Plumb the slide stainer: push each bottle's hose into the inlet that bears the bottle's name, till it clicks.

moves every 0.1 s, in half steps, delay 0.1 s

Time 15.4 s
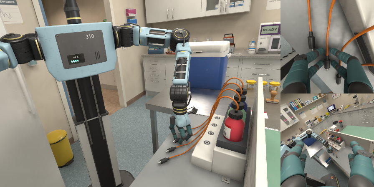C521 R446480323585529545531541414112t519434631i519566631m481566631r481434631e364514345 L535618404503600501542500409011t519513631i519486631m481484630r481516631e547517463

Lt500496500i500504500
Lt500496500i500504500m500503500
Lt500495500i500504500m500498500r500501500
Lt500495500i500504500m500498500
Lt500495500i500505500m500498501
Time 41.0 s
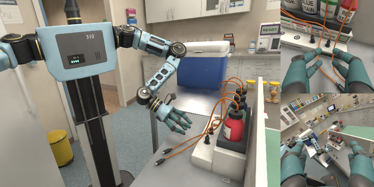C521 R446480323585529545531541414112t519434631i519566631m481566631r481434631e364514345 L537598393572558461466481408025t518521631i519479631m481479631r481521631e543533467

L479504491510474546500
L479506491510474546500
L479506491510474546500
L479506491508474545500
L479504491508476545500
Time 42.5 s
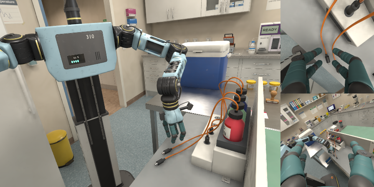C521 R446480323585529545531541414112t519434631i519566631m481566631r481434631e364514345 L526605388505600499528498404025t518521631i519479631m481479631r481521631e542533461

L499510502501494511500
hold
hold
L500500503
hold
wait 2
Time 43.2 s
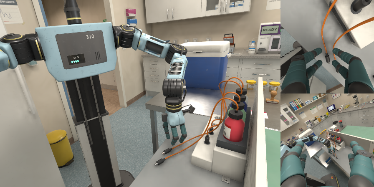C521 R446480323585529545531541414112t519434631i519566631m481566631r481434631e364514345 L525606388500600500531500405025t518521631i519479631m481479631r481521631e542533461

L496504502500496500500
L492512501501490498500
L486524499501482498500
L480534497502478497500
L480542497501476496500
L481546498501476496500
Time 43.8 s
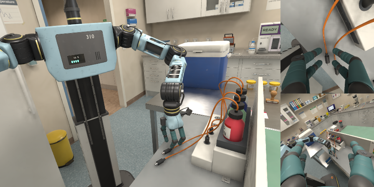C521 R446480323585529545531541414112t519434631i519566631m481566631r481434631e364514345 L523611388502600501541501409025t518521631i519479631m481479631r481521631e540536459

L486542499
L492536501501490498500
L493526502
L498516503
hold
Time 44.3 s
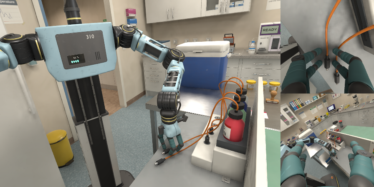C521 R446480323585529545531541414112t519434631i519566631m481566631r481434631e364514345 L521618387503600502548501412025t518521631i519479631m481479631r481521631e538539457

hold
hold
L500502503500500500500
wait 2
L500506503t500495500i500505500m500504500r500495500
hold
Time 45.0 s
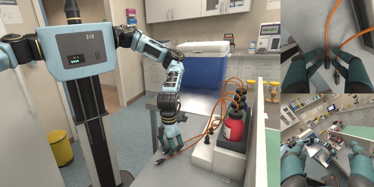C521 R446480323585529545531541414112t519434631i519566631m481566631r481434631e364514345 L521618387503600502548500413024t518520631i519480631m481479631r481520631e538539457

L500508503t500495500
Lt500495500i500505500m500504500r500495500
Lt500495500i500505500m500504500
Lt500495500r500495500
Lt500495500i500505500m500504500
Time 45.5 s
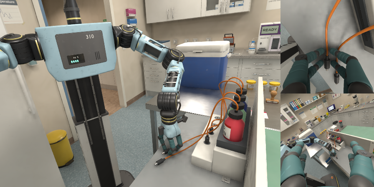C521 R446480323585529545531541414112t519434631i519566631m481566631r481434631e364514345 L521618387502600501548500413008t518512631i519487631m481483631r481516631e538539457

Lt500495500i500505500m500504500r500495500
Lt500495500
Lt500494500i500505500m500499500r500501500
Lt500494499i500506499r500501500
Li500507499
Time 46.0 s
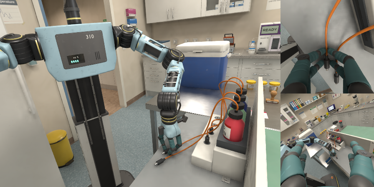C521 R445480323585529545531541414112t519434631i519566631m481566631r481434631e364514345 L521618387503600501548500413002t518507632i519489632m481484631r481515631e538539457

L499508504t500481489i500527484m500526488r500474487
Lt500467475i500545460m500545466r500455465
Lt500458459i500551435m500552443r500449442
Lt500458461i500551437m500551444
Lr500451443
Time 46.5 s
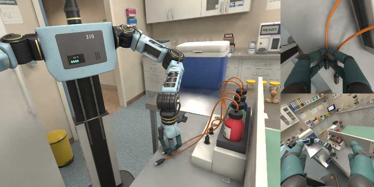C521 R446480323585529545531541414112t519434631i519566631m481566631r481434631e364514345 L521618387503600502548500413000t518507631i519491631m481487630r481511630e538539457

hold
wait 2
L499502504501502496500
L499496504499504492500
L499486504498510483500
L499476504496514476500
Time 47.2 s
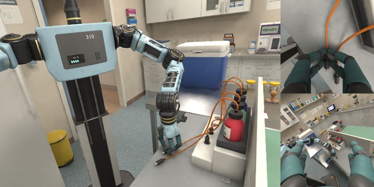C521 R446480323585529545531541414112t519434631i519566631m481566631r481434631e364514345 L521618387506600501547498412000t518508631i519492631m481487630r481511630e538539457

L503466510495520468500
L508462516496524463500e510480500
L519462528497526459500e514476511
L530466539495526458500
L540470552494526457500
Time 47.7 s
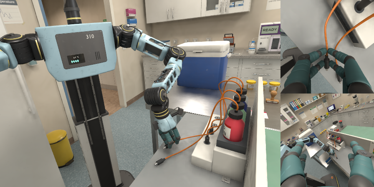C521 R446480323585529545531541414112t519434631i519566631m481566631r481434631e364514345 L524611391530595495530485406000t518508631i519492631m481487630r481511630e540536459

L550474563494526457500
L558476569494526457500
L561478571495528458500
L560478573495528458500
L560480573495526455500
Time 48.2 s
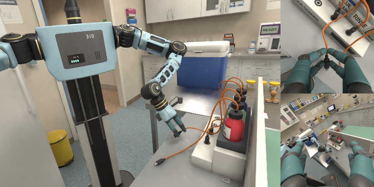C521 R446480323585529545531541414112t519434631i519566631m481566631r481434631e364514345 L536606403554582483506475403000t518508631i519492631m481487630r481511630e544531472

L560480573495526455500
L561480571494526457500
L561478571494526457500
L563478572494526457500
L561478574494528457500
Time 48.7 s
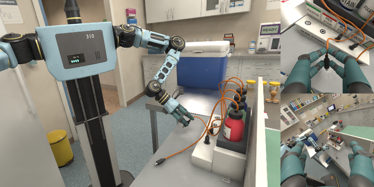C521 R446480323585529545531541414112t519434631i519566631m481566631r481434631e364514345 L549601417572562468481473406000t518508631i519492631m481487630r481511630e545525488

L561480574495528455500
L560480573495528455500
L561480571495526455500
L561478571494526457500
L562480567494528457500
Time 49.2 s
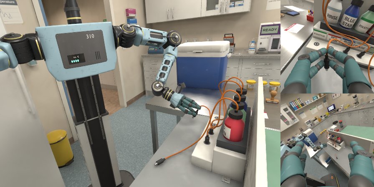C521 R446480323585529545531541414112t519434631i519566631m481566631r481434631e364514345 L562597430579537451456479413000t518508631i519492631m481487630r481511630e542518501

L559484557494528457500
L560490540495528458500
L559498516495526458500
L557504492494526459500
L554508471495522465500
